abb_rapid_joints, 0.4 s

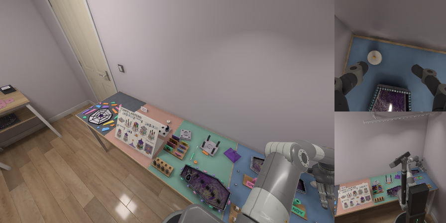R joints 5 75 -53 59 22 53 117, 703 -467 78, 5 -47 -88, -99 -14 2, 85, tips 0 -55 176, 30 124 157, 0 53 178, -30 125 157. Torso joints 813. Base. Head 33 42. Camera 10 203 868, 62 41 -66, 55 -83 0
MoveAbsJ [4.8,75.5,-52.6,59.3,21.8,53.0,117.0], vmax, fine, tool0;
g_MoveTo 85.1;
Set_thumb [0.0,-55.5,175.9];
Set_index [30.3,124.2,157.3];
Set_middle [0.0,52.9,178.2];
Set_ring [-30.3,124.9,156.9];
Set_torso [812.8];
Set_base [0.0,0.0,0.0];
Set_head [33.4,41.6];

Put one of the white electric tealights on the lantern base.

MoveAbsJ [11.5,81.7,-52.6,43.8,18.9,62.2,117.1], vmax, fine, tool0;
g_MoveTo 73.3;
Set_thumb [0.0,-49.2,175.9];
Set_index [30.3,120.2,161.3];
Set_middle [0.0,43.6,178.2];
Set_ring [-30.3,121.9,159.9];
